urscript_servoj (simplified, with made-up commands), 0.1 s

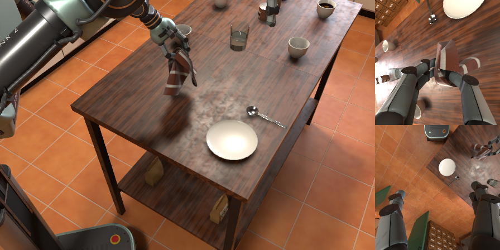R joints 111 -20 5 8 -115 -68, 623 -13 592, 0 0 -100, 0 100 0, 126, tips 0 -75 146, 12 74 147, -12 74 147. L joints 0 35 111 37 -72 32, 538 344 199, 56 -13 -82, -80 -37 -48, 1, tips 0 12 146, 12 -5 148, -12 -6 148. Torso joints 941. Camera 357 -608 951, 13 64 -76, 98 -21 -1
right: servoj([1.9294, -0.3565, 0.0957, 0.1344, -2.0009, -1.1789])
right: rq_move(0)
right: set_thumb([0.000, -0.075, 0.146])
right: set_index([0.012, 0.074, 0.147])
right: set_middle([-0.012, 0.074, 0.147])
left: servoj([-0.0063, 0.6087, 1.9331, 0.6481, -1.2497, 0.5514])
left: rq_move(254)
left: set_thumb([0.000, 0.012, 0.146])
left: set_index([0.012, -0.005, 0.148])
left: set_middle([-0.012, -0.006, 0.148])
set_torso([0.941])

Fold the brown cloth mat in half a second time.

right: servoj([1.9282, -0.3562, 0.0982, 0.1337, -2.0024, -1.1790])
left: servoj([0.0323, 0.7392, 1.8520, 0.8988, -1.1818, 0.5616])
left: rq_move(255)
left: set_thumb([0.000, -0.008, 0.137])
left: set_index([0.012, 0.010, 0.141])
left: set_middle([-0.012, 0.011, 0.140])
